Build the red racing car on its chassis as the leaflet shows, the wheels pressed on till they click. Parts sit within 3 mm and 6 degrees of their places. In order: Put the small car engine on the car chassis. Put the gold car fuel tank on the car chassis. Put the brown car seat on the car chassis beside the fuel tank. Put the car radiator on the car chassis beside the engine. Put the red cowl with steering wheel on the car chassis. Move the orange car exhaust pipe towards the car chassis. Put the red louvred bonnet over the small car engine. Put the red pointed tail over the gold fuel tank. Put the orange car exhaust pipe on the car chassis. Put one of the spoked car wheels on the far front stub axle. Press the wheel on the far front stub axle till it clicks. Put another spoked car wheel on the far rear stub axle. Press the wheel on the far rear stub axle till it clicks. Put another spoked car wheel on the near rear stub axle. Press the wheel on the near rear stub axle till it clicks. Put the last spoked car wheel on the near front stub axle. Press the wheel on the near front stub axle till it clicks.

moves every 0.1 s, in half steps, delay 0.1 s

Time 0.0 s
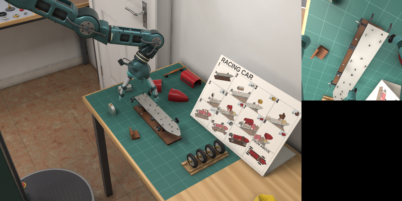C538 R484711531500600500590500544148t500416653i573542653m427542653e439630529

hold
E510497
E535490
E568481
E598473
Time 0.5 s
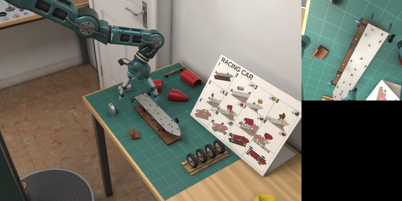C538 R484711531500600500590500544148t500416653i573542653m427542653e439630529

E614468
E612469
E590475
E555485
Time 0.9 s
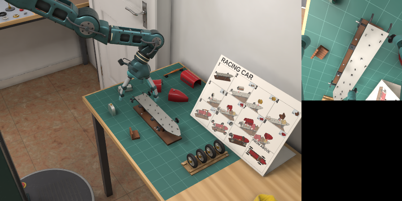C538 R484711531500600500590500544148t500416653i573542653m427542653e439630529

hold
hold
hold
hold
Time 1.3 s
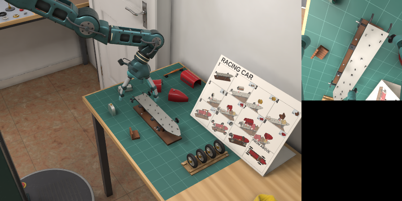C538 R484711531500600500590500544148t500416653i573542653m427542653e439630529

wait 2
R508502512504490493500
R515506524507478485500t500503500i498499500m502499500
R512508533509466475500t500508500i493496500m507496500
R502506537512458466500t500512500i490494500m510494500
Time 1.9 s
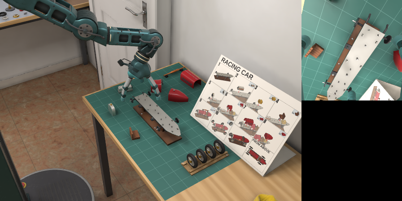C538 R486712534505600503586494551148t500416653i572542653m428542653e436634529

R486504544512450466500t500511500i490494500m510494500
R473500547512442472500t500508500i491495500m509495500
R469500557507434485500t500505500i491495500m509495500
R471504569501430504500t500504500i491495500m509495500
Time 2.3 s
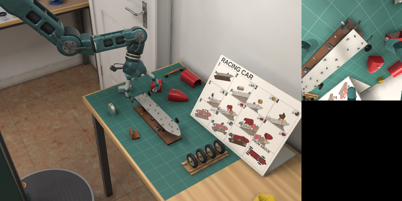C538 R484713543523596517559472576124t500430653i561535653m439535653e418650529

R475506579494426514500t500505500i491495500m509495500
R477506580493422513500t500507500i491495500m509495500
R473508576494420506500t500508500i496498500m504498500
R469510569496418498500t500509500i496498500m504498500
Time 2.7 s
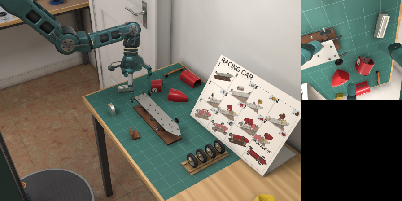C538 R478714559506597524512476596104t500436653i550529653m450529653e416650536

R466514563496416493500t500508500i497498500m503498500
R466522560495416491500t500501500i493496500m507496500
R466528557492418491500t500518498i472484494m528484494
R468532556488418490500t500500499i500500499m500500499
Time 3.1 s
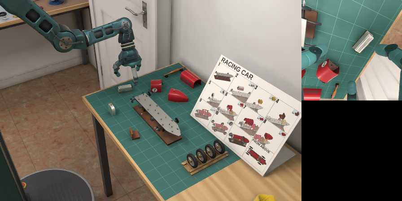C538 R471717573495598520453481586091t500445653i546526653m454526653e410652541

R470536553485420487500t500501500i506503500m494503500
R472534549485424487500
R474530539486436488500
R481522526490454490500
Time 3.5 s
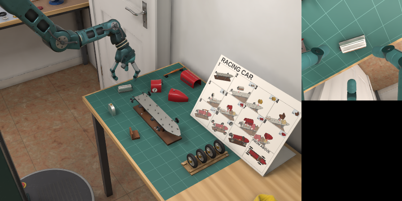C538 R465724584496600506411493546085t500448653i543525652m457525652e403654545

R490512515494474494500
hold
R501502501501498499500
hold
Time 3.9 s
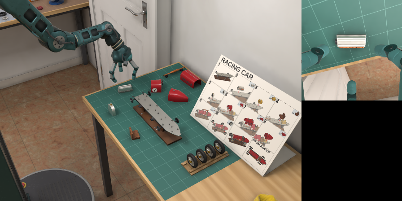C538 R462727588500600499403500525088t500448653i545526652m455526652e400655546

hold
R500508500
R501520499
R504532499
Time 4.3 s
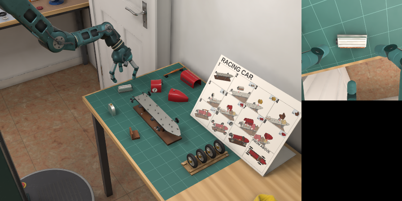C538 R462728588500600500403500524088t500448653i545526652m455526652e400655546

R504542499
R504544499
R501540499
R500530500
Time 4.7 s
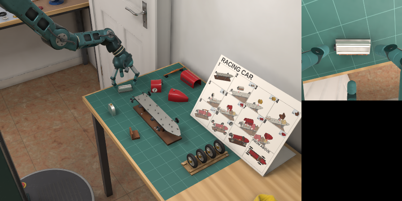C538 R463736587500600500403500524088t500448653i545526652m455526652e403652549

R499520499
R500508500
hold
hold
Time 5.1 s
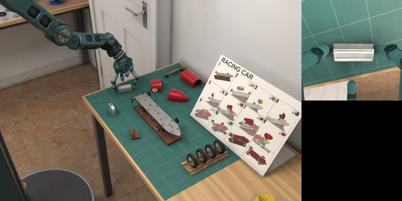C538 R463741587500600500403500525088t500448653i545526652m455526652e405650551

Rt500503500i498499500m502499500
Rt500508500i493496500m507496500
Rt500512500i490494500m510494500
Rt500512500i490494500m510494500
Rt500500499i501500500m510494500
Rt500505499i494497499m504498499
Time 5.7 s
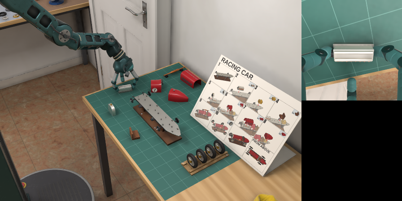C538 R463741587500600500403500525074t500455653i541524653m463521652e405650551

Rt500513497i482490496m512493496
Rt500523494i472484491m520488491
R500498500t500525493i470483490m522488491
R500488500t500527492i468482489m516491493
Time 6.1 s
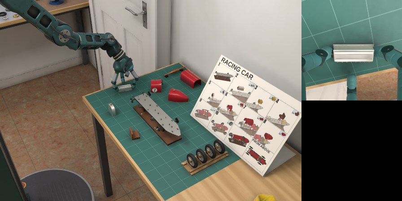C538 R463741587500600500403500525063t500456653i540523652m476514649e405650551

R500478500m507496498
R501472501t500526493
R501470501m499500502
R500480500
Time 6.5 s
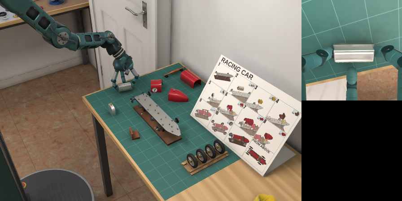C538 R463738587500600500403500525051t500457652i541523652m490506643e403652549

hold
Rt500525493m500500499
hold
R500494500
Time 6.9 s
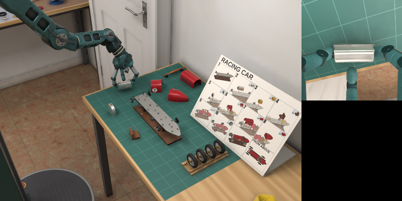C538 R463736587500600500403500525052t500457652i541524652m489506645e402653548

R500482500
R500468497500502500500
R502452493507510502500
R505444487514520503500
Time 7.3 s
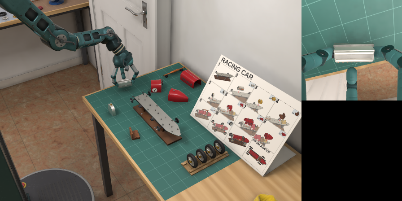C538 R463732587500600501403500525052t500457652i541524652m490506643e401654547

R508450479527538505500
R511462471538554508500i467482489m500500501
R514474462545566510500i467483489
R515478461545572510500i467483489
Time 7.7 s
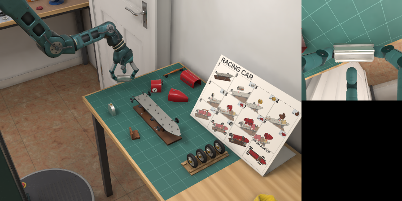C538 R464722584499598520413490548052t500457652i541524652m490506644e399658539

R512482461545576510500i467483489
R512486464544576511500i467483489
R512488464542578512500i467483489
R512488464541578511500i467483489
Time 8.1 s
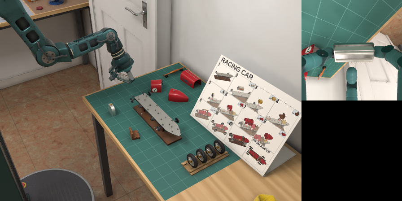C538 R468719577512586549451462579052t500457652i541524652m490506644e395661530

R512490464538578514500i467483489
R514492465536580515500i467483489
R513492468534582515500i467483489
R511494468532582516500i467483489
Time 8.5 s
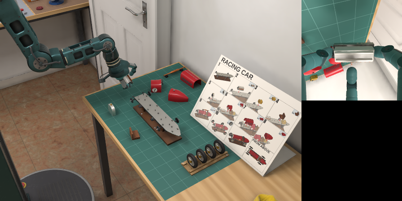C538 R471716569537572558504436577052t500457652i541523652m490506644e389663524

R512494466532582519500i467483489
R515494466532582519500i467483489
R513494468529582522500i466484489
R513494468528582523500i466484488
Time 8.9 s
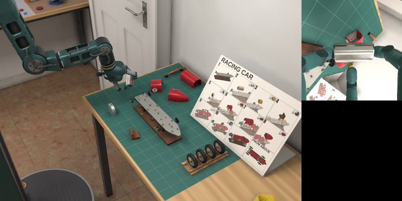C538 R475715562560566545550425543052t500457652i541523652m490506644e387664522

R516494468526582525500i466484488
R516494468526580527500i466484488
R516492468525580529500i466484488
R518492466523580530500i466484488
